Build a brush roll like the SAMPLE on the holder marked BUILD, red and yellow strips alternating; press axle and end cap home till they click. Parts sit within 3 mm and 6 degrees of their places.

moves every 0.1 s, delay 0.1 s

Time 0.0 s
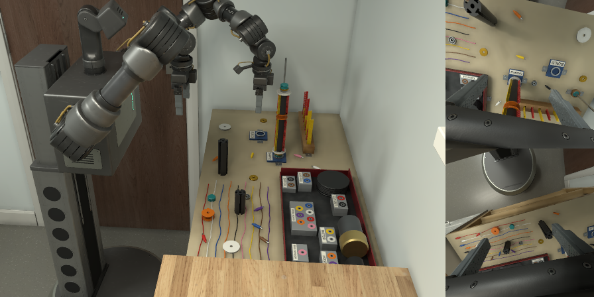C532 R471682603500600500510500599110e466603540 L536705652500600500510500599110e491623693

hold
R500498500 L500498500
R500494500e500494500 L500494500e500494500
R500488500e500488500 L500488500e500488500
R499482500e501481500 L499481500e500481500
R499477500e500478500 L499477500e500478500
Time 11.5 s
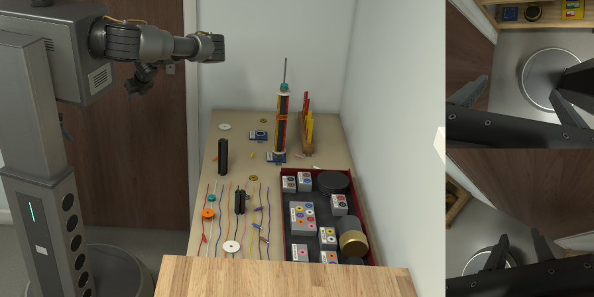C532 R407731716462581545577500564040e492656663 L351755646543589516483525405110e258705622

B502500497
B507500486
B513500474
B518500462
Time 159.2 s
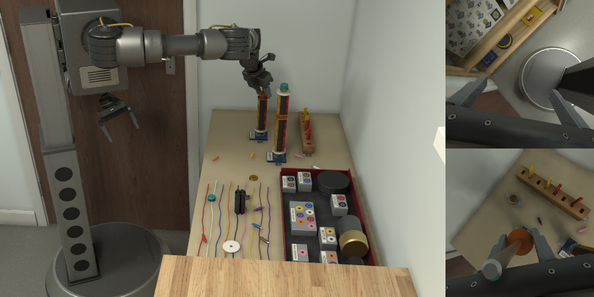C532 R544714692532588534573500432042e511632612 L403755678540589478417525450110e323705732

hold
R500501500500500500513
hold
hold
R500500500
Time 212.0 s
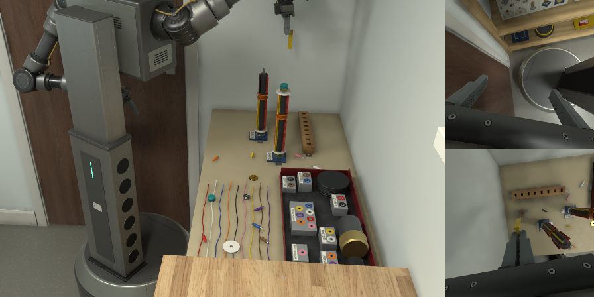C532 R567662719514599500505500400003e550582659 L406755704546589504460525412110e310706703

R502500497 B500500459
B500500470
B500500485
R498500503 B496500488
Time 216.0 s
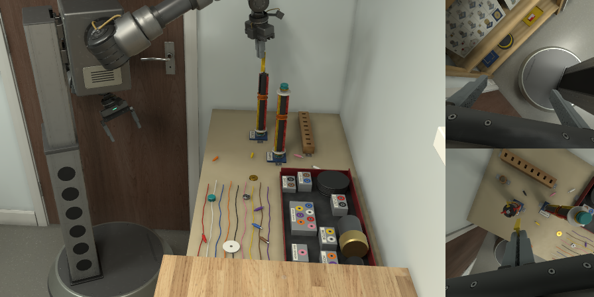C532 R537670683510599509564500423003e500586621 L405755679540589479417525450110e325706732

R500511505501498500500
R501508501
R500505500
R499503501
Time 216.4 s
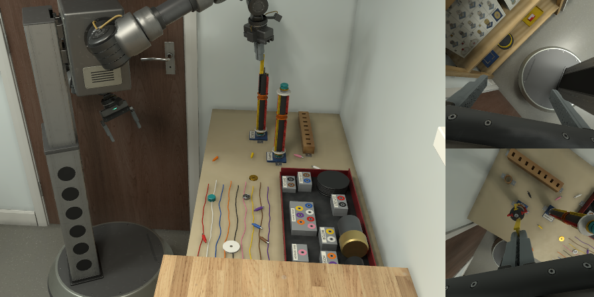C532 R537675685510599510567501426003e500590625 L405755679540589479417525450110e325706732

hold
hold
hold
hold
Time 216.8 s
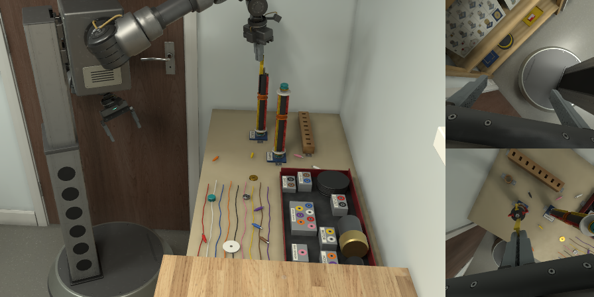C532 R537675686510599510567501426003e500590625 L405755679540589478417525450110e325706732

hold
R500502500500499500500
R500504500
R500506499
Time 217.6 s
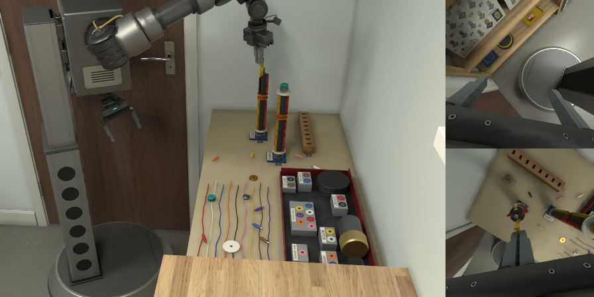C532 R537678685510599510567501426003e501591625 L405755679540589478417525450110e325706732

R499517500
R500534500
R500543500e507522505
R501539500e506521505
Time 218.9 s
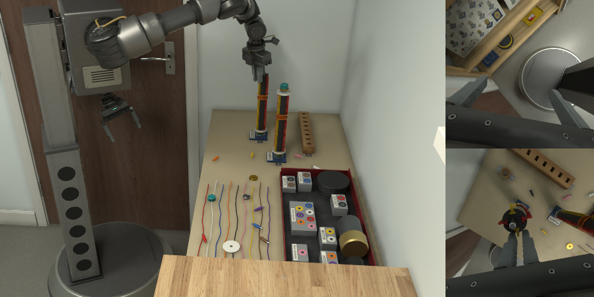C532 R536697686510599510567501426014e504602627 L405755679540589478417525450110e325706732

R500497499
R500486498
R499476494500500500540
R496484479500500499540
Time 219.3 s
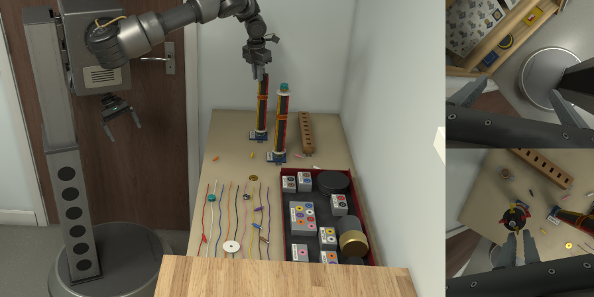C532 R536692685510599510567501426014e504599625 L405755680540589478417525450110e325706732

R493500463501500499540
R492514451502499499540
R494519447502499499533
R493521446501499499500
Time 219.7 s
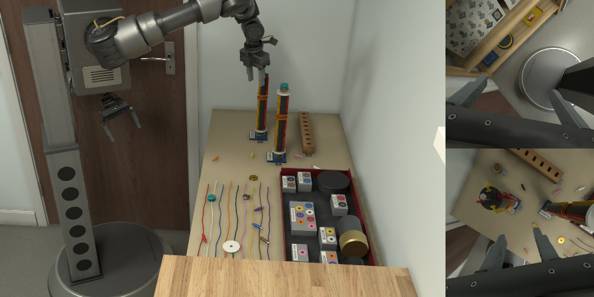C532 R534694670512599511568501427055e508597612 L405755679540589478417525450110e325706732

R491521448501499498500e511513446
R491520449502499498500e509517444
R491520448e506520443
R492520446501500499500e502521443
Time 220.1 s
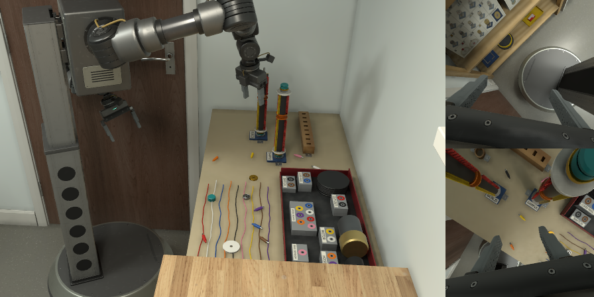C532 R530703647514598514569500427066e513603585 L405755680540589478417525450110e325705733

R492522446501499499500e499527441
R493520448502499498500e494528440
R492520448
R491520448501499498500
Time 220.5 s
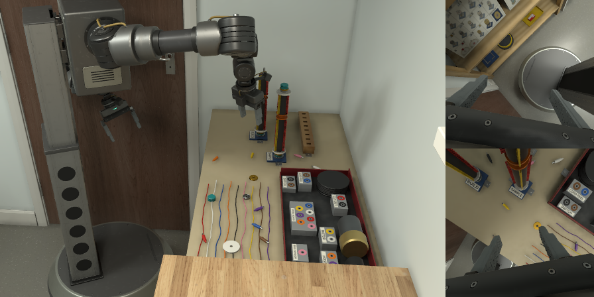C532 R527711626516597516570501428066e511613561 L405755679540589478417525450110e325706732

R492521448502499498500e480527441
R492521447e475528441
R492521446501500499500e472523446
R492521447501499498500
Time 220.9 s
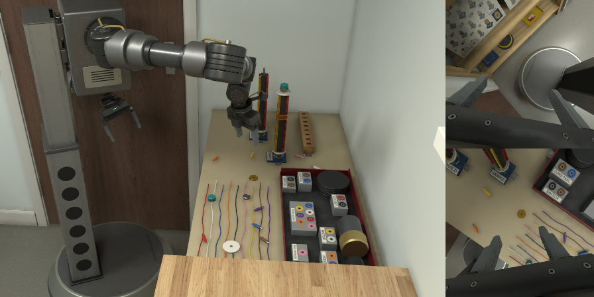C532 R525719607518597518570501429066e505621544 L405755679540589478417525450110e325706732

R492520448502499498500e461521448
R492520449502499498500
R492520447
R492520447501499498500
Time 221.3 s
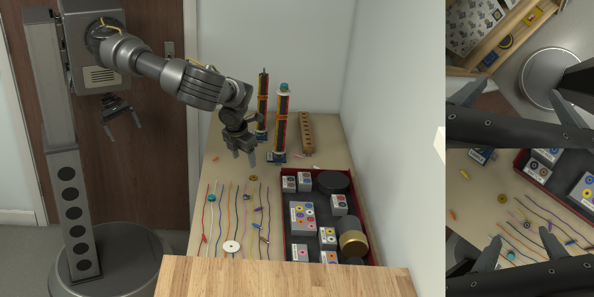C532 R521728584520596521571500430066e486630520 L405755679540589478417525450110e325706733

R492520447502499498500
R491521448
R492520448502500498500
R492520447
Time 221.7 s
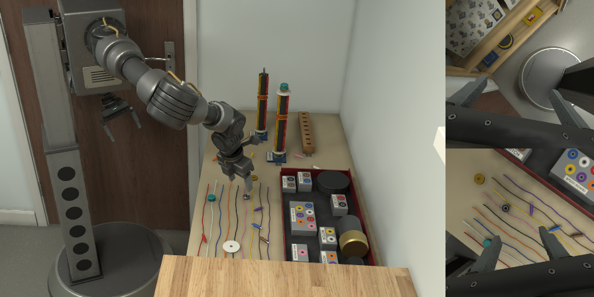C532 R518736563522595523572501431066e471633508 L405755679540589478417525450110e325706733

R492520447502499498500
R492520448
R492521448502499498500
R493521450
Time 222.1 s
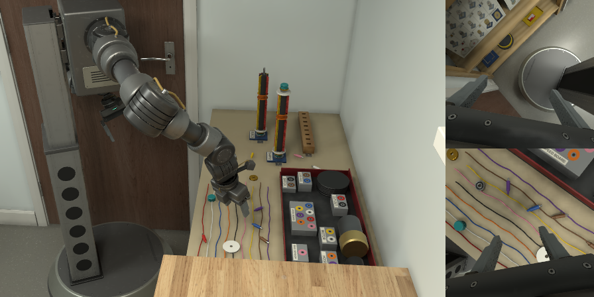C532 R515744542524594526573501431066e461634503 L405755679540589478417525450110e325706733

R493521452501499498500
R495523467
R497525481
R499518494
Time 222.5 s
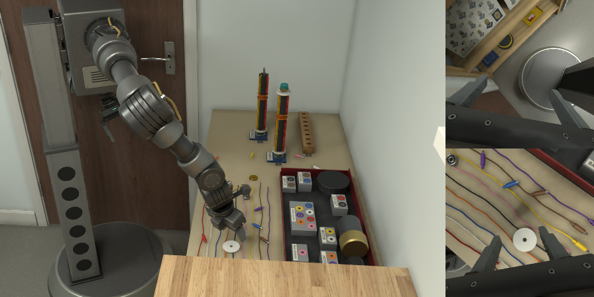C532 R513753527525593528574500432066e461636503 L405755679540589479417525450110e325706732

hold
hold
hold
R500507500
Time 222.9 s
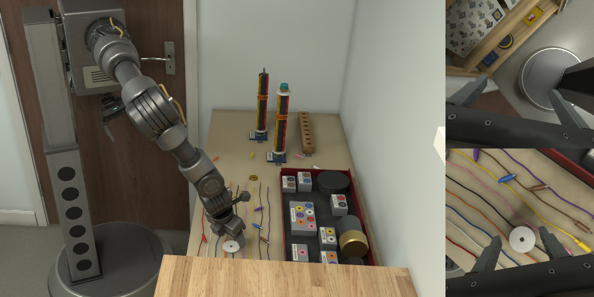C532 R513755527525593527573500432066e463636504 L405755679540589478417525450110e325706732

R501514500
R501515501
R500509501
hold
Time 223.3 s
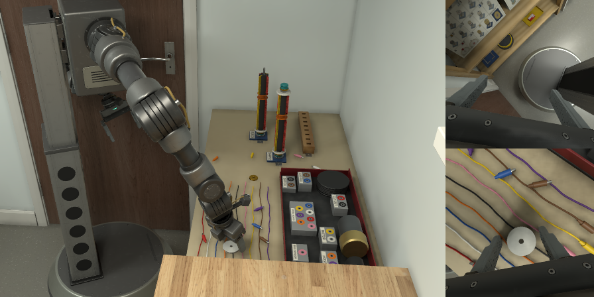C532 R513760527525593527573500432066e466639506 L405755679540589479417525450110e325706732

hold
R500500500
R500500500501500500477
hold
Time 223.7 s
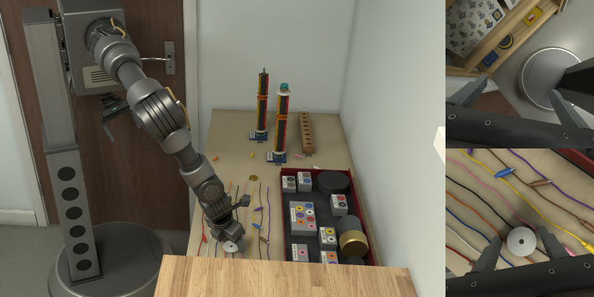C532 R513760527525593527573500432066e467639506 L405755679540589478417525450110e325706732

hold
hold
hold
hold
R500492500
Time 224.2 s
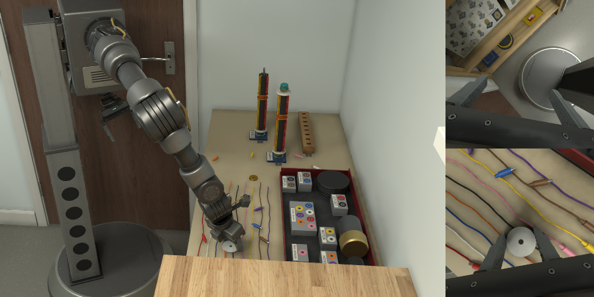C532 R513760527525593528573501432049e467639506 L405755679540589478417525450110e325706732

R500477500
R500473500
R500482500
R500495501500500500500
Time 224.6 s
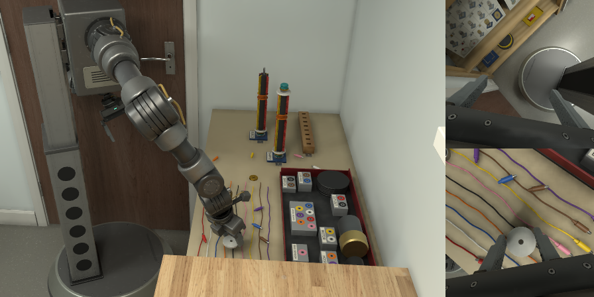C532 R513753527525593528573500432049e461635503 L405755679540589479417525450110e325706732

R501500501
hold
hold
hold
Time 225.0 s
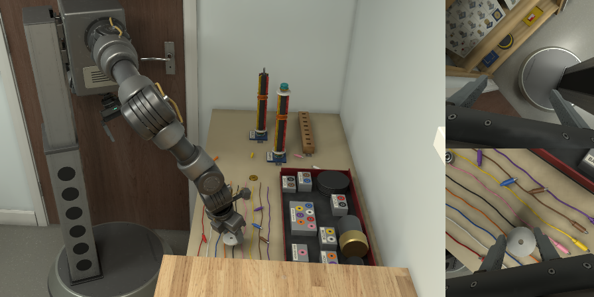C532 R513753527525593528573501432049e460635503 L405755679540589479417525450110e325706732

R503490519
R506481539
R508476552
R507476552
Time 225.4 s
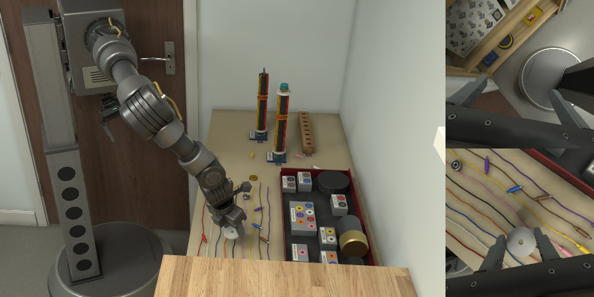C532 R514748536525593528573500432049e460634502 L405755679540589479417525450110e325706732

R507476552
R507476551
R507477551
R508477551
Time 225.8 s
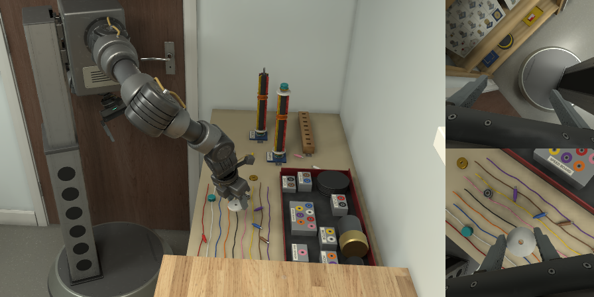C532 R517739555525593528573500432049e464634504 L405755679540589479417525450110e325706732

R508476552
R508476552
R507476551
R507477550
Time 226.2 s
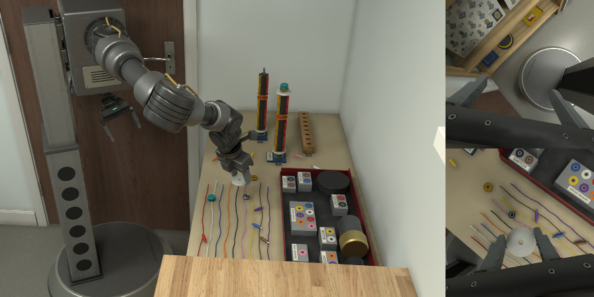C532 R520729578525593528573500432049e477634512 L405755679540589479417525450110e325706732

R507477551
R508476552
R508476552
R508476551e537487542
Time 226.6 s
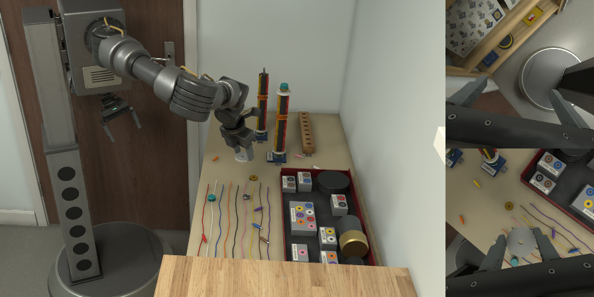C532 R523721595525593528573500432049e488633521 L405755679540589479417525450110e325706732

R507476552
R507476551
R507477551
R507476551
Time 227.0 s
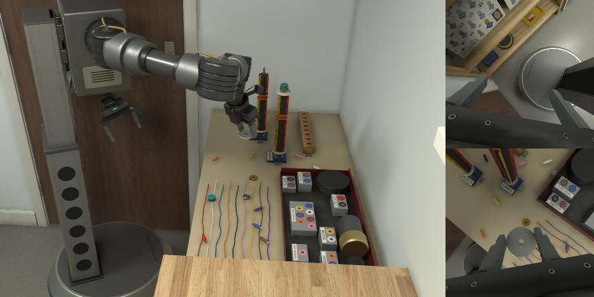C532 R526710618525593528573501432049e505626543 L405755679540589478417525450110e325706732

R507476551
R507476551e519480552
R507477551
R508476551
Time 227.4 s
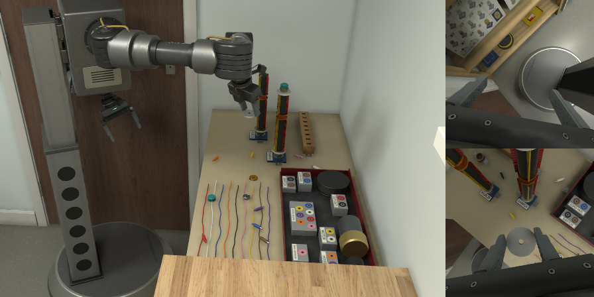C532 R529701639525593528573500432049e512619563 L405755679540589479417525450110e325706732

R507476551
R507476551e505478551
R507476551e502478551
R508476551e499481551
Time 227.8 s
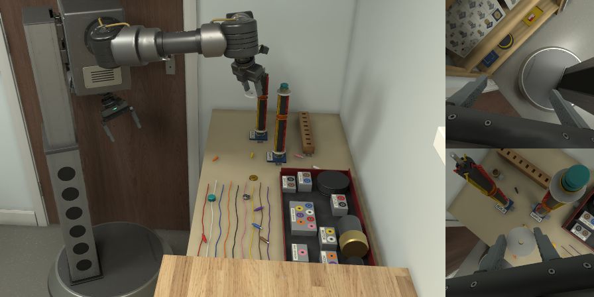C532 R532691659525593528573501432049e515611584 L405755679540589479417525450110e325705733

R507477551e496484550
R507478548e494486548
R508484538
R508494525
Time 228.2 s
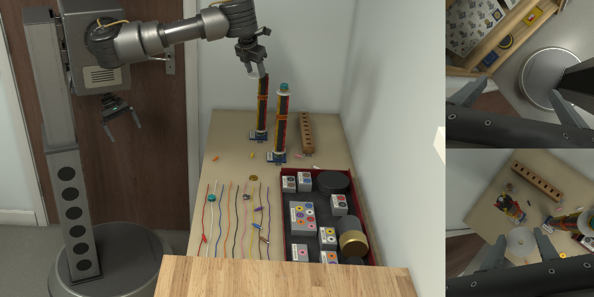C532 R534682679525593527573500432049e513606602 L405755679540589478417525450110e325706732

R507499514
R505500509
R504500506
R502500504
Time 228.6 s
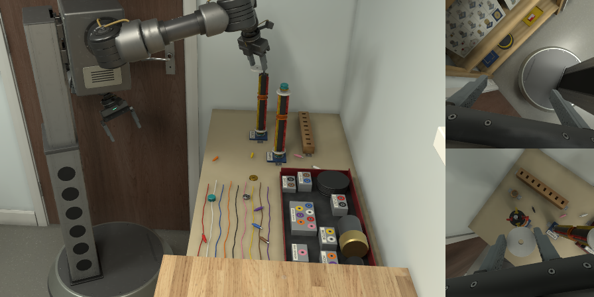C532 R537682685525593528573501432049e512606607 L405755679540589478417525450110e325706732

hold
hold
hold
hold
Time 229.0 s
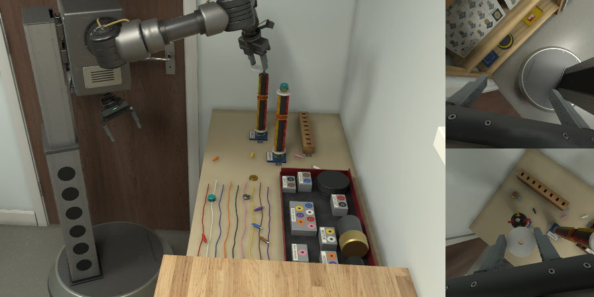C532 R537682686525593528573500432049e512606607 L405755680540589478417525450110e325706732

R500500500
R506501507
R517502518
R520503522
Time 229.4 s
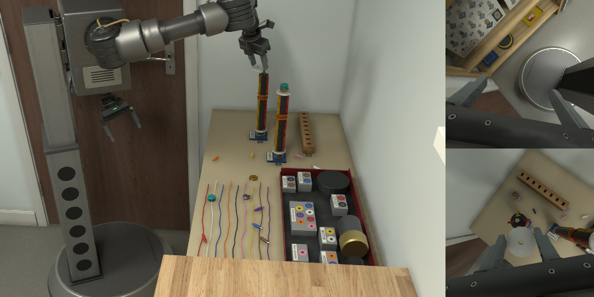C532 R539682687525593528573501432049e511607610 L405755679540589479417525450110e325706732

R515502516
R506502507
R502503501
R500505499
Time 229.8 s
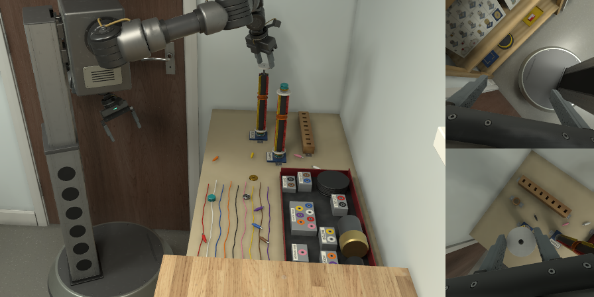C532 R544683693525593528573500432049e510608615 L405755680540589478417525450110e325706732

R500506500
R500506500
hold
hold
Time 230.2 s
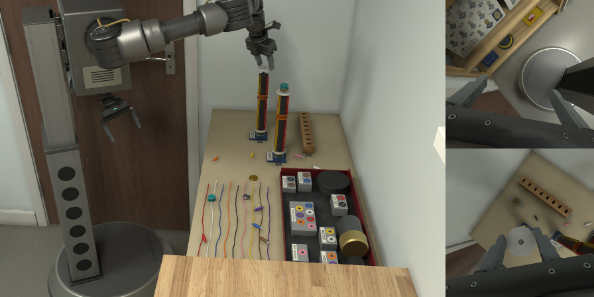C532 R544685693525593528573500432049e511610615 L405755680540589478417525450110e325706732

hold
hold
hold
hold
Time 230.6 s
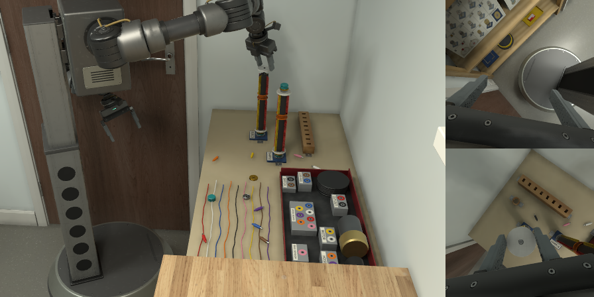C532 R544685692525593528573500432049e511610615 L405755679540589478417525450110e325706732

R500508500
R500515500
R500516500
R500510500
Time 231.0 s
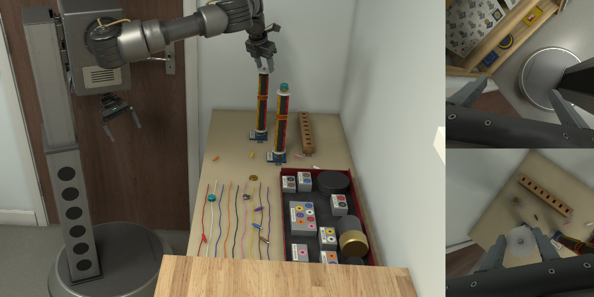C532 R544689692525593528573500432049e511613616 L405755679540589478417525450110e325706732

R499505500
hold
hold
hold
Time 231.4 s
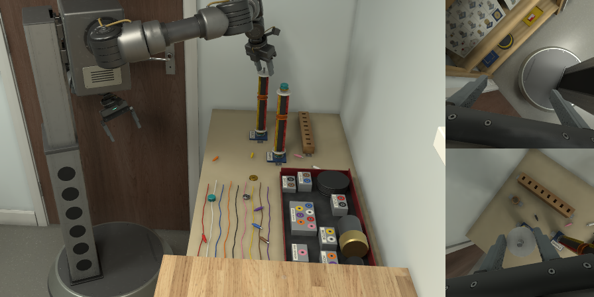C532 R544690693526593528573500432049e511613616 L405755679540589478417525450110e325706732

R500502500499500500515
R500502500
hold
hold
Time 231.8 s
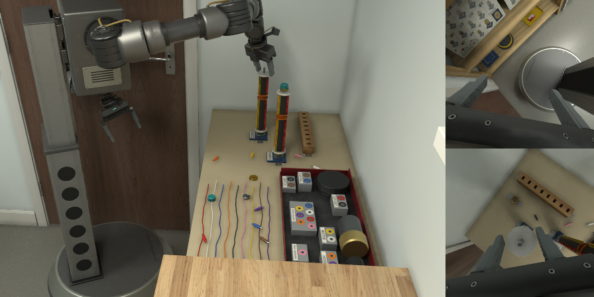C532 R544691693526593527573500432064e511613616 L405755679540589478417525450110e325706732

R499498498
R491494489
R482490477501500500476
R480493461502500499500
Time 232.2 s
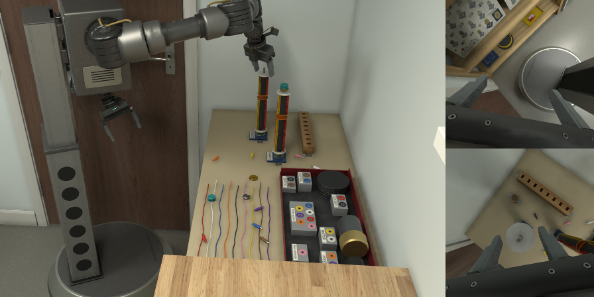C532 R542690690526593527573500432064e511613614 L405755680540589478417525450110e325706732

R484501449502500498500
R490510450503500497500
R494518458504500497500
R495525461504500497500e502516452
